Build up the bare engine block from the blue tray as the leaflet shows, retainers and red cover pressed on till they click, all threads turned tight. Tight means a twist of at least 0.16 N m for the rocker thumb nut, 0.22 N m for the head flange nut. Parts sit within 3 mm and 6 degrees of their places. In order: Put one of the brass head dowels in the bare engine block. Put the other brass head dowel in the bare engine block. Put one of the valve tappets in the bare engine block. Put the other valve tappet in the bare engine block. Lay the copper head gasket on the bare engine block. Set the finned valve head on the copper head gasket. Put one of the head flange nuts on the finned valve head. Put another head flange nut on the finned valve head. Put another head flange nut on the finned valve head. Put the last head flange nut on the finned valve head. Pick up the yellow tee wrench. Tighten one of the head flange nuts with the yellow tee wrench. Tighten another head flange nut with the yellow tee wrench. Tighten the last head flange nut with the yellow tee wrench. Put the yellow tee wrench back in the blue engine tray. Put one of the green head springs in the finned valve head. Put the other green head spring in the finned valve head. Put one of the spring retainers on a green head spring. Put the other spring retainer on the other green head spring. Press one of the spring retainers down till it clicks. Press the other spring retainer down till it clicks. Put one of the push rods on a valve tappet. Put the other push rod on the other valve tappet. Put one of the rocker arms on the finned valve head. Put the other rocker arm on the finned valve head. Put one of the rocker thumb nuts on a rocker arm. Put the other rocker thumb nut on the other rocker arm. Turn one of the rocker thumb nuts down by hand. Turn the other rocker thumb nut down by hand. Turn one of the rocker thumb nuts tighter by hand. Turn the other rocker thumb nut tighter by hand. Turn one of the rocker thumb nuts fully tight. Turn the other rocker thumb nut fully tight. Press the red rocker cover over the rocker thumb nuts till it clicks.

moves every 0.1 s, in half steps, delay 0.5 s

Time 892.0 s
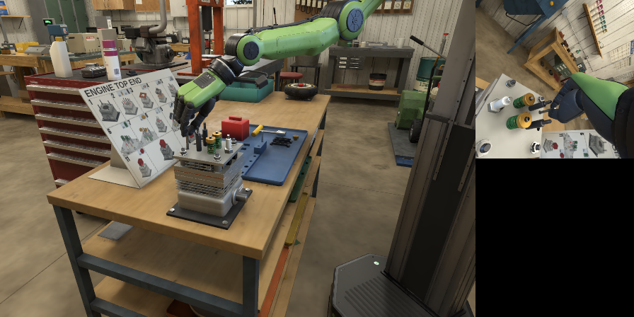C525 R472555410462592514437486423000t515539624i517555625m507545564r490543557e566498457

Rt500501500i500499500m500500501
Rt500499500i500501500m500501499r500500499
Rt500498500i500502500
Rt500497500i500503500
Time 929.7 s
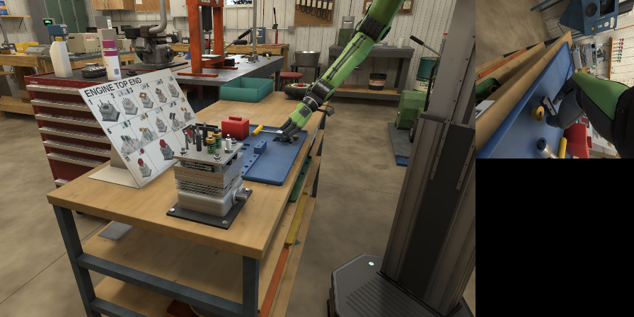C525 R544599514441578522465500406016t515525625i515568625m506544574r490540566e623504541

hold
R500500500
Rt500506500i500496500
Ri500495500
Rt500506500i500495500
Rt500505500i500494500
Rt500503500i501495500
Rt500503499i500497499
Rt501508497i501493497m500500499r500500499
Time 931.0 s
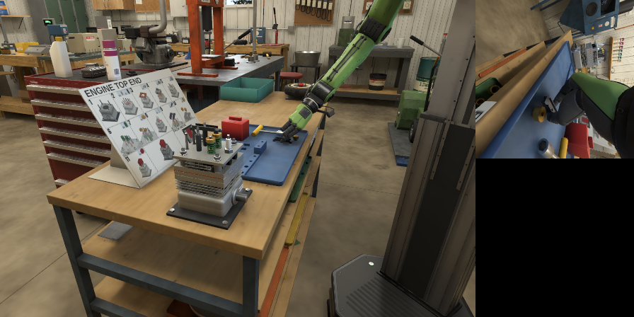C525 R544599514441578522465500406007t515531625i515562626m506544574r490540566e623504541

Rm500500497
Rm500500497r500500497
hold
Rm500500497r500501497
hold
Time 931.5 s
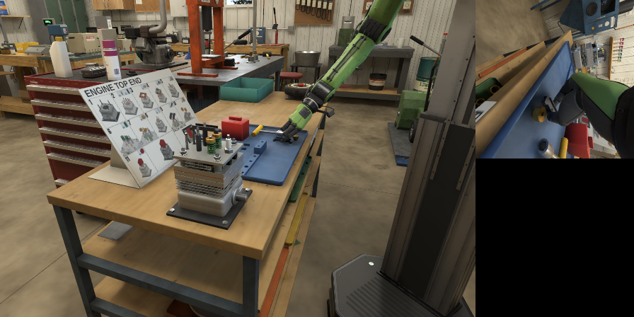C525 R544599514441578522465500406005t515532624i515562625m507544571r490541562e623504541

Rm500500497r500501498
R500498500
R500490500500498500500
R500482500499496498500m500501498r500501499
R500472500499496498500
R501466502499494496500
R500476500
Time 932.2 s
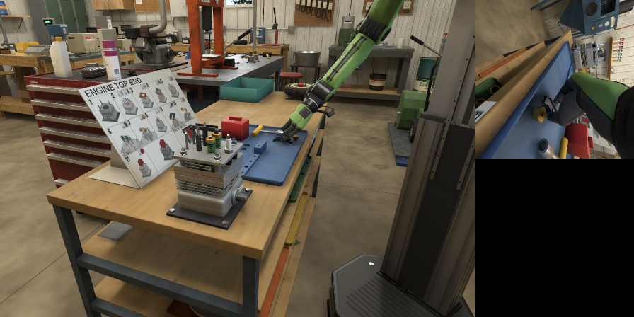C525 R544599514441578522465500406005t515532624i515562625m507544564r490542557e623504541

R500490500
hold
hold
hold
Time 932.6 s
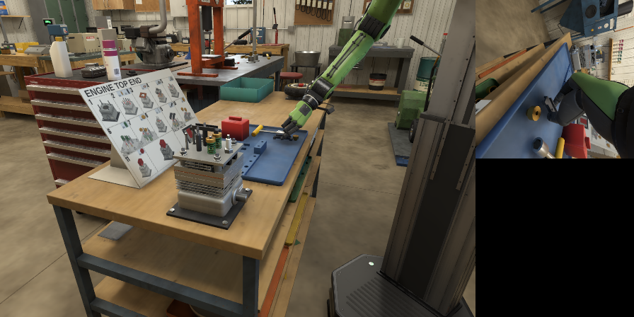C525 R544595514442579521467500406006t515532624i515562625m507545562r490543556e622499545

R501478502500492500500
R499454503501482502500
R494444502503474501500
R483446499504472505500
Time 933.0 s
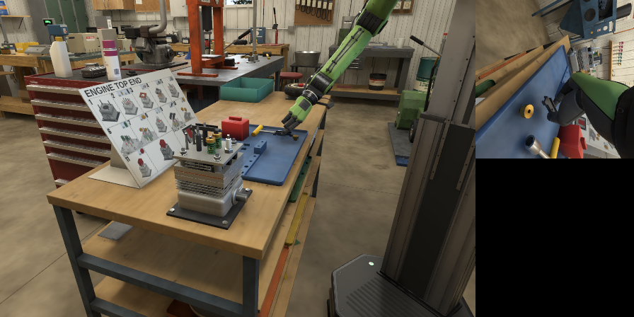C525 R544592514442579520468500405006t515532624i515562625m507545562r490543555e622498547

R454458487506482511500
R426472473505496517500
R409486460507512521500
R404498451509524520500
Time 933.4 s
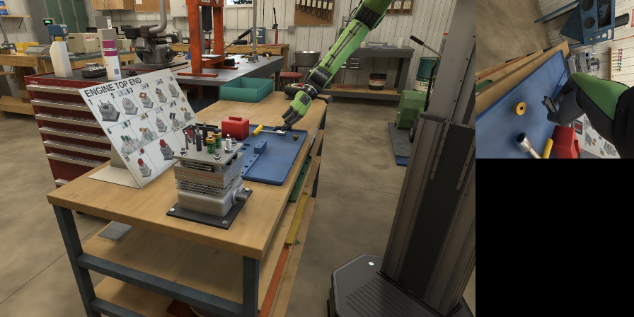C525 R543585514440579513479501402006t515533624i515562625m507545562r490543555e618490553

R407500439507528517500
R409498431504526511500
R414494422502524508500
R421488416501522504500
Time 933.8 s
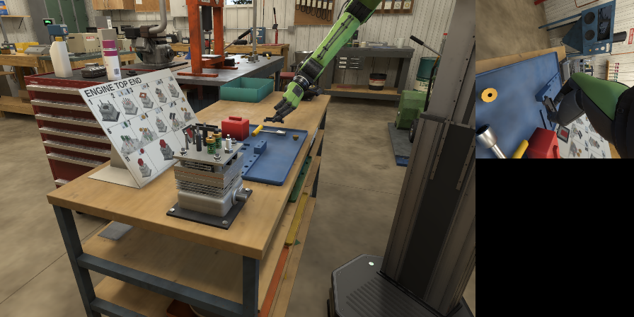C525 R532578510432572512486503401006t515532624i515562625m507545562r490543555e612488554

R430482411498518501500
R435478409497514499500
R443472407497510497500
R449468407496508495500
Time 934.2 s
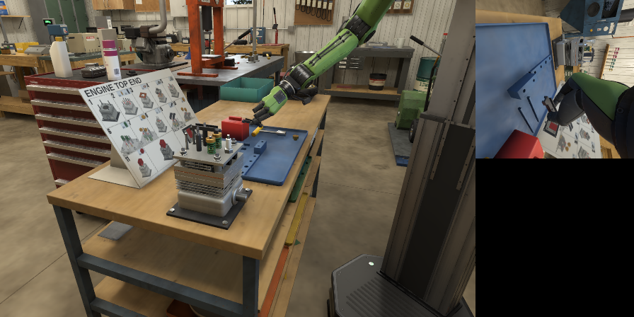C525 R512577498429564528467504406006t515533624i515562625m507545562r490543555e609505539

R455462405496506495500
R461460403494504496500
R465456404494500494500
R470452405496500493500
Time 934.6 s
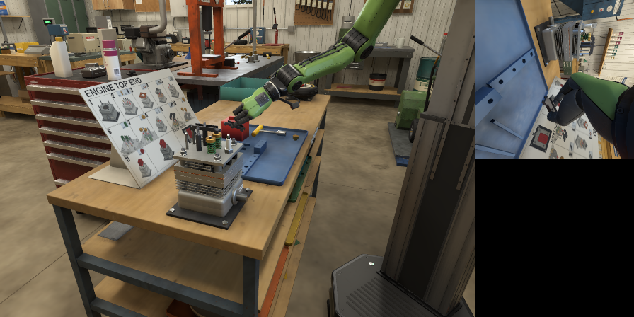C525 R497574479433564537455504411006t515533624i515562625m507545562r490543555e601517519

R471448404496498493500
R476444405496496495500
R481442407496494495500
R485438408496494495500
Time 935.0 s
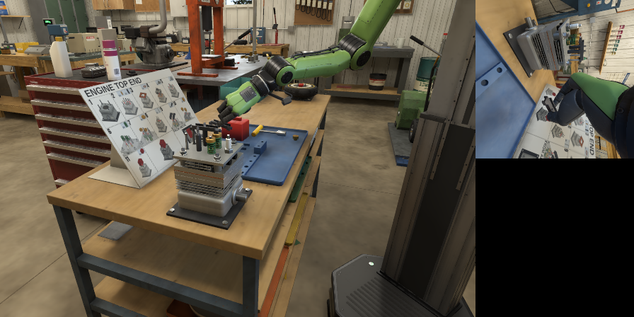C525 R487565457437569537452503412006t515533624i515562625m507545562r490543555e590521496

R488434409494492496500
R491434413496492495500
R494438416496490495500
R497448419496490495500
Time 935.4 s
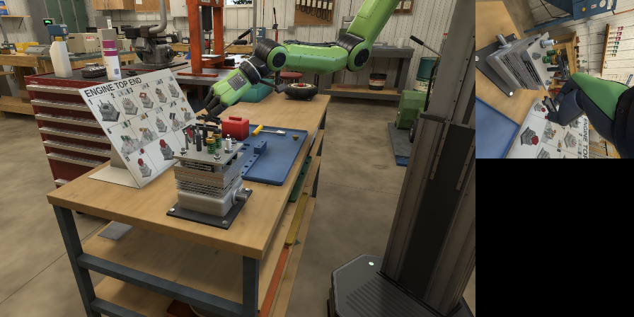C525 R482553437440572533454502411006t515533624i515562625m507545562r490543555e583519480

R500482433497490497500
R501520451497492499500
R502546474
R503548489500498500500
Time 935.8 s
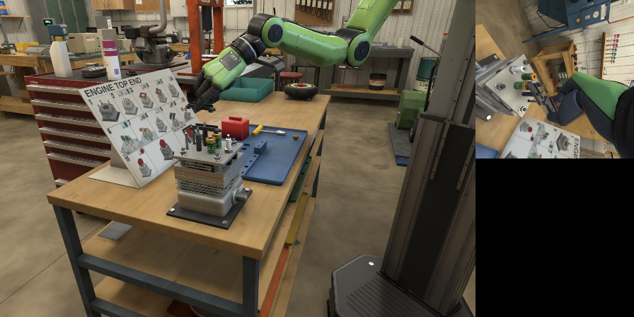C525 R479540418441576527460501408006t515533624i515562625m507545562r490543555e576514465

R504532499500498500500
R504512499
hold
hold
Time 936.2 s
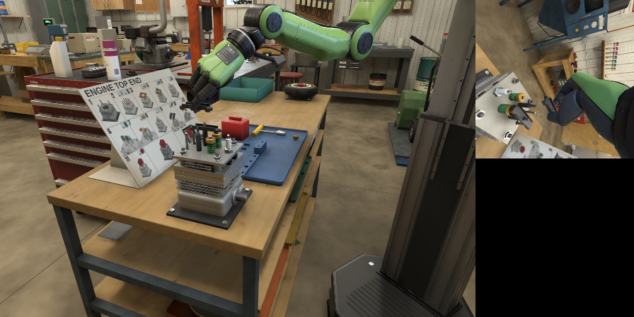C525 R479541407441577523465501406006t515533624i515562625m507545562r490543555e575511458

hold
hold
R500508500
R500516500
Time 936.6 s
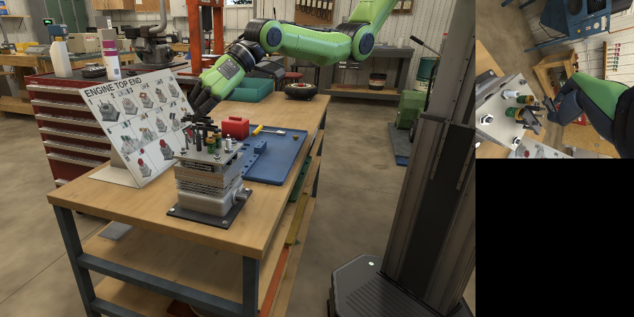C525 R480546407440577522466501406006t515533624i515562625m507545562r490543555e576511458

R502514499
hold
hold
R501498502
hold
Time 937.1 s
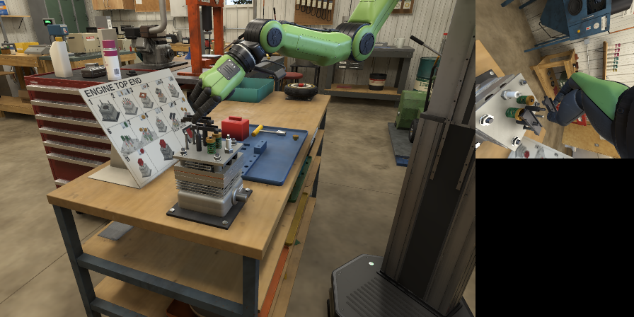C525 R480547407440577522466501406006t515533624i515562625m507545562r490543555e576511458

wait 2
R498504501
R498506501
R498508501
R500506500
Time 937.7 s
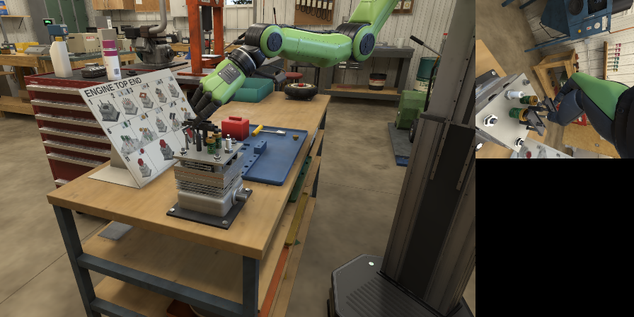C525 R480548407440577522466501406006t515533624i515562625m507545562r490543555e576511458

hold
hold
hold
hold
hold
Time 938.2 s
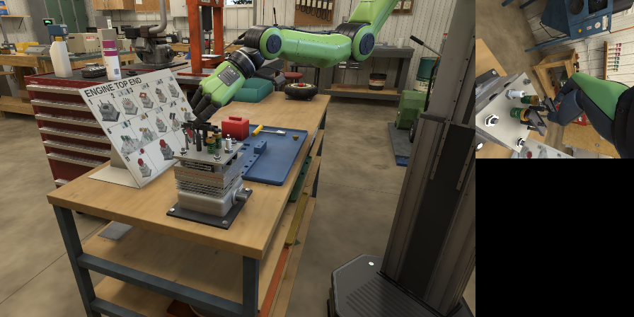C525 R479550407440577523466501406006t515533624i515562625m507545562r490543555e576511458

R500508500
R500514500
R500512500
R500508500
hold
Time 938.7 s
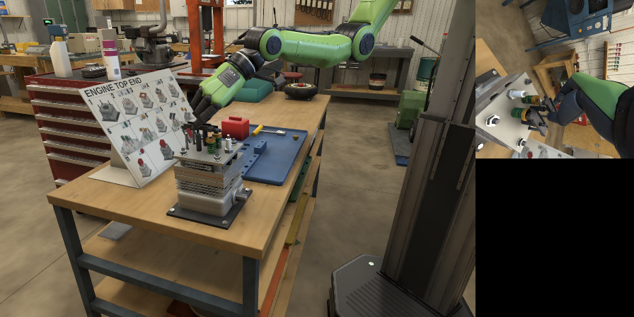C525 R479550407440577522466501406006t515533624i515562625m507545562r490543555e576511458

hold
hold
hold
hold
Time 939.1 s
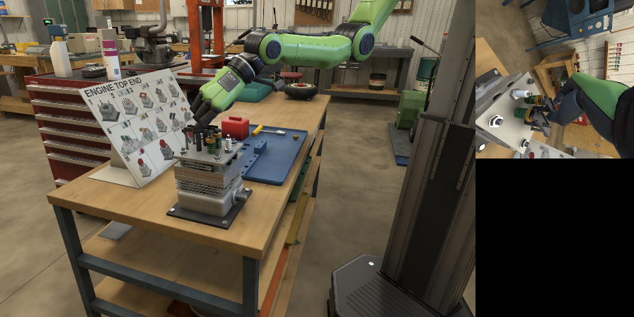C525 R479552407440577522466501406006t515533624i515562625m507545562r490543555e576511458

Rt501500500i500503500
Rt500499500
Rt500501500i500503500
Rt499501500i499503500
Rt500501500
Ri499503500
Ri500503500
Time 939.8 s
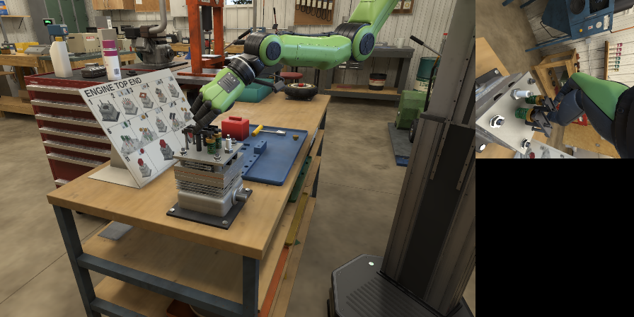C525 R479552407440577522466501406006t515532624i515563625m507545562r490543555e576511458

Ri500502500
hold
hold
R500492500
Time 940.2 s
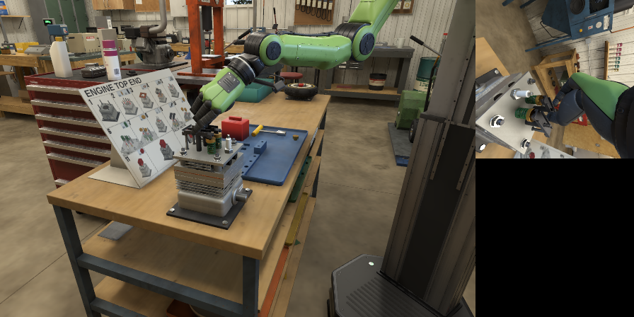C525 R479552407440577522466501406009t515532625i515567625m507545562r490543555e576511458

R500482500
R500474500
R500470500i502501500
R500478500
Ri502501500
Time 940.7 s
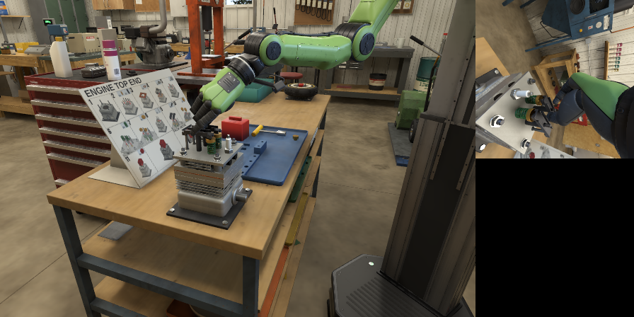C525 R479552407440577522466501406010t515532625i515569625m507545562r490543555e576511458

Ri502501500
hold
Ri502501500
hold
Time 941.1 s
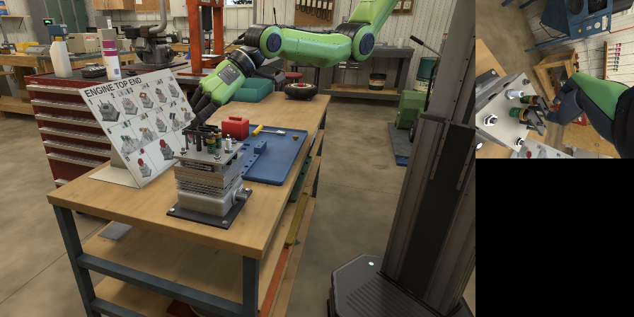C525 R479547407440577523466501406010t515532625i515570625m507545562r490543555e576511458

Ri502500500
Ri502500500
R501496502t500490500i497499500m500499508r500498507
R499474504500502500500
R499452509
R498456528500506500500i498500500m499500506r500499505
R501480550500510500500
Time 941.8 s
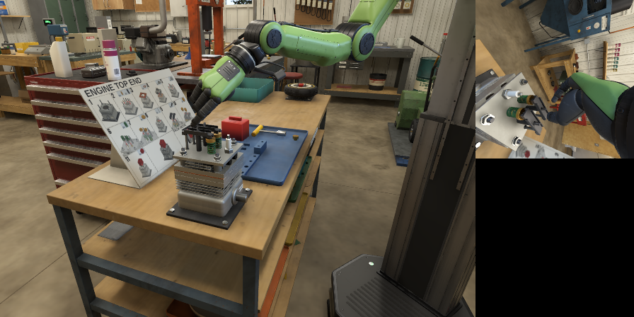C525 R479546407440577523466501406011t515532625i520571626m507545562r490543555e575511458

R504518570500514500500r500500503
R506548584498516501500m500500501
R510564589499514503500
R512566591501514502500
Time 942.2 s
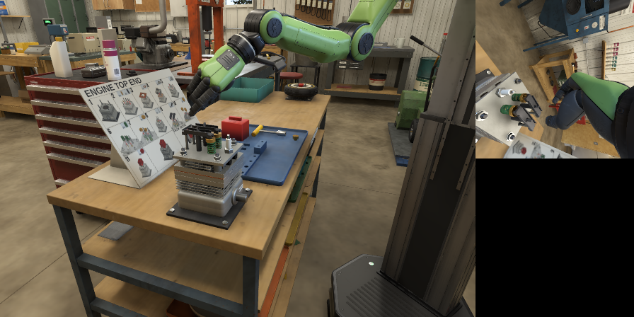C525 R479540408440577523465501407019t515523625i517571626m507544570r490541562e575511459

R515564594501512502500
R518560595501512504500
R522556596501510504500
R525552597501508504500
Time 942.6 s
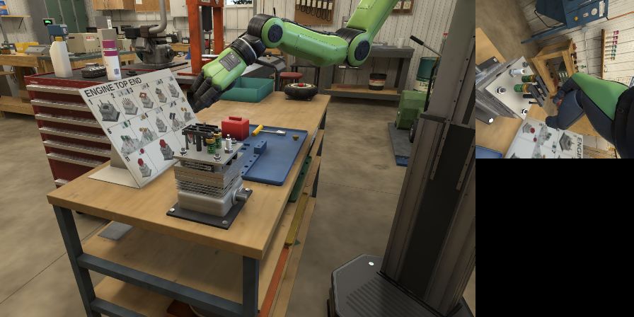C525 R481547426443577529454500411020t515523624i516571626m506544574r490540566e579517472

R530548600501508504500
R534544598501506504500
R538540599499504504500
R540538600
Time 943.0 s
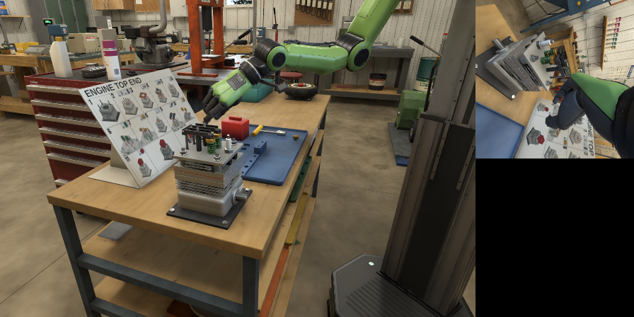C525 R484559444444576534447499415020t515523624i516571626m506544574r490540566e584520484

R546534599501500502500
R550528597499498503500
R556522596498496501500
R563518593497492499500
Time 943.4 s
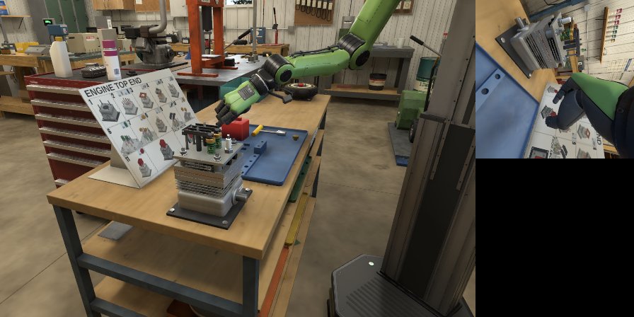C525 R491569465444574537443498418020t515523624i516571626m506544574r490540566e592521501

R572514588494488496500
R579510582493486492500
R584504574491484486500
R592500565490482482500
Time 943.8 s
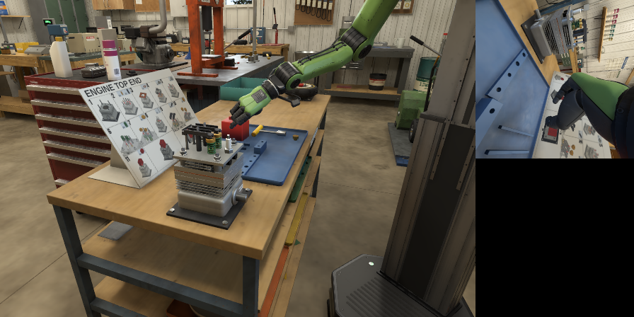C525 R501576486442573536444496417020t515523624i516571626m506544574r490540566e600516520

R597498555488480476500
R600494544487478473500
R601492533488480470500
R598494525488486468500
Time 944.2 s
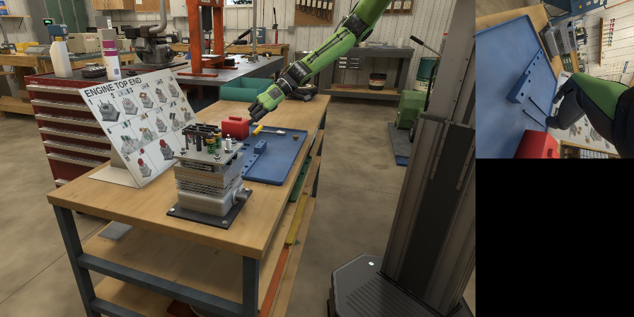C525 R519578506444579525453495412020t515523625i516571626m506544574r490540566e608499545

R586500519488498468500
R572510515490512474500
R544522507495526483500
R520534502498534492500
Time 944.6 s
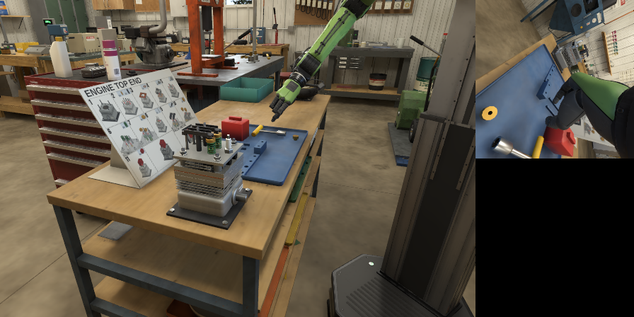C525 R538578515455588512465494407020t515523625i516571626m506544574r490540566e608484556

R504542499499538498500
R499548498500536500500
R497544497500530500500
R499538496500524500500
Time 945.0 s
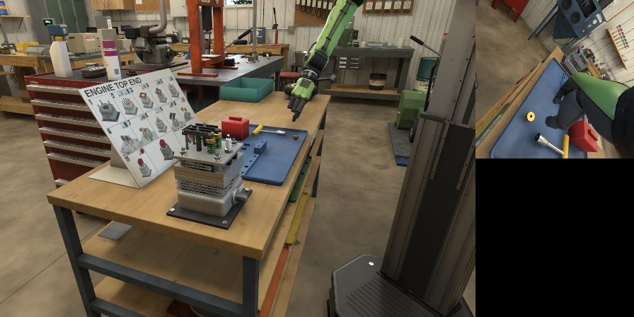C525 R556580518474596505461494408020t515523625i516571626m506544574r490540566e608473561

R499522498
R499508498500504500500
R500500500
hold
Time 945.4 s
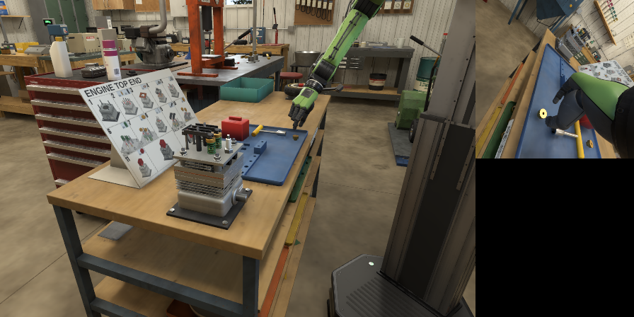C525 R557590518478597511437494423020t515523625i516571626m506544574r490540566e620487555

hold
hold
R496510501502506499500
R492520501502510499500
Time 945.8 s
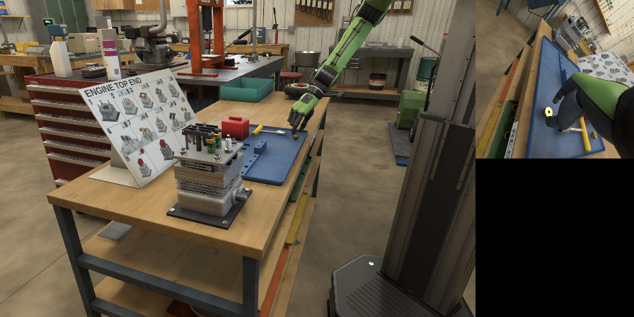C525 R557593518479597512432494427020t515523625i516571626m506544574r490540566e622491552

R494526500500512500500
R497526499500510500500
R499516498
R500506500500502500500
hold
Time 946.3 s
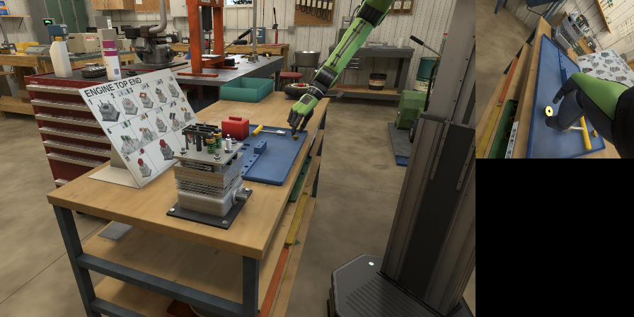C525 R556595518479597514429495429020t515523625i516571626m506544574r490540566e623493551

hold
hold
hold
hold
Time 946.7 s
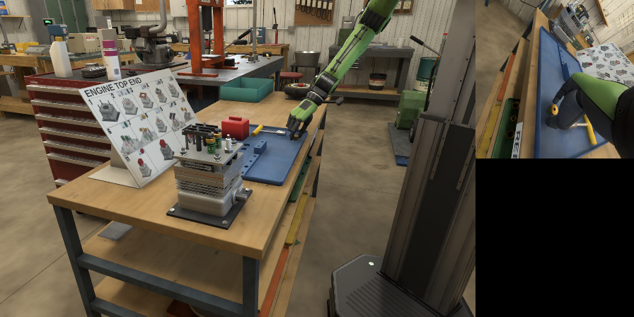C525 R556598518480597514426495433020t515523625i516571626m506544574r490540566e624497548

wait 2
Rt500505500i500495500
hold
Rt500505500i500494500
Rt500505500i500494500
Rt500505500i500494500
Rt499500500i500494500
Rt500503499i500495499m500500499
Rt500508498i501492497m500500497r500500497
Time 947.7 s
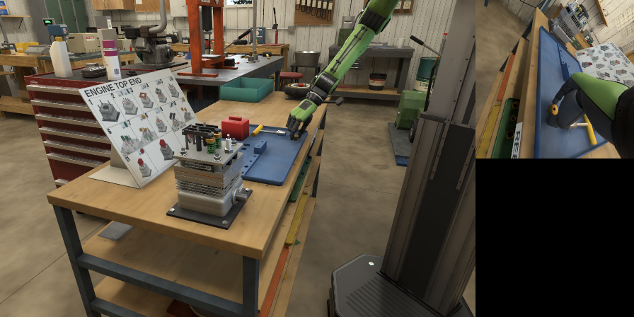C525 R556598518480597514426495433014t515526625i516567626m506544574r490540566e624497548

R500500500t501512496i501491496
Rt501512497m500500497r500500497
Rt501513497i502490497m500500497r500500497
Rt501511497i502489497m500500497r500500497
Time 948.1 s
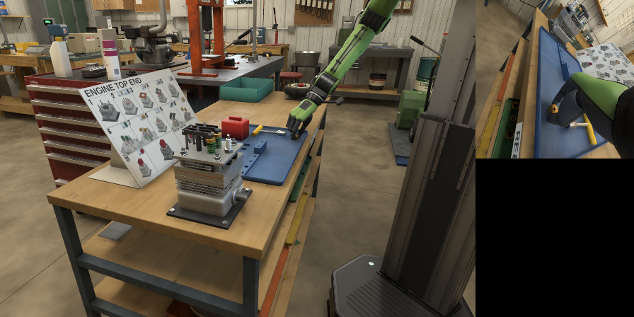C525 R556598518480597514426495433010t515529625i515563626m506544574r490540566e624497548

Rm500500497r500500497
hold
Rm500500497r500501497
hold
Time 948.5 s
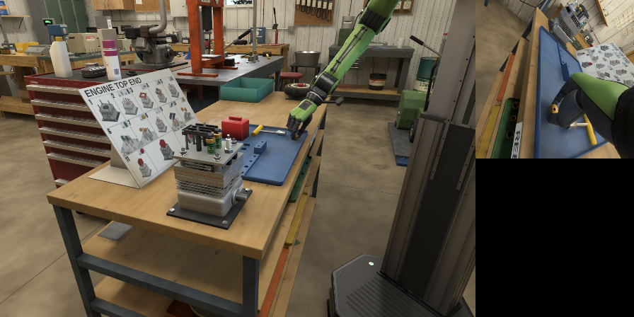C525 R556598518480597514426495433008t515530624i515562625m506544571r490540563e624497548

Rm500500497r500501498
R500494500500498500500
R500486500500494500500m500501497r500501499
R500476500500490500500
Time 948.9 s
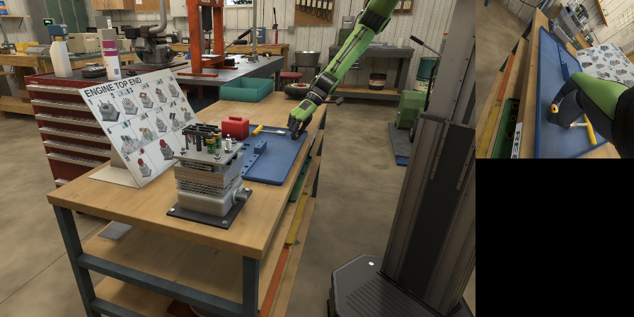C525 R556598518480597514426495433008t515530624i516562625m506544568r490540559e624497548

R502468499500486500500
R500470500500488500500
hold
hold
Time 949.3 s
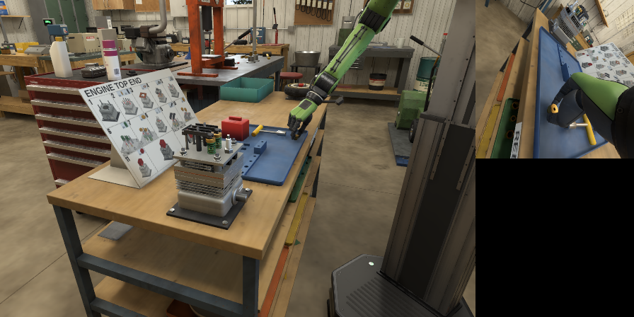C525 R555598518480597514427495432008t515530624i516562625m506544564r490542557e624496548

R502500499
hold
hold
hold
